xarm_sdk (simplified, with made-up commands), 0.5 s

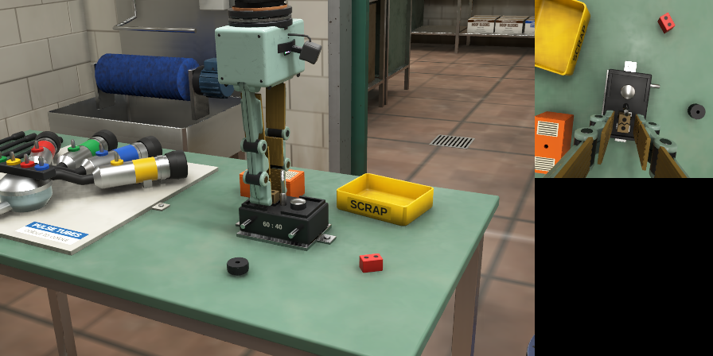R 746 -582 77, 0 0 -100, 100 -1 0, 34. Camera 1541 -139 424, -82 -46 -35, -47 88 -4
arm.set_servo_cartesian([745.6, -582.3, 76.6, -179.9, -0.3, 89.2])
arm.set_gripper_position(166)

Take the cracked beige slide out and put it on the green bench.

arm.set_servo_cartesian([745.3, -581.8, 76.8, -180.0, -0.2, 89.2])
arm.set_gripper_position(2)
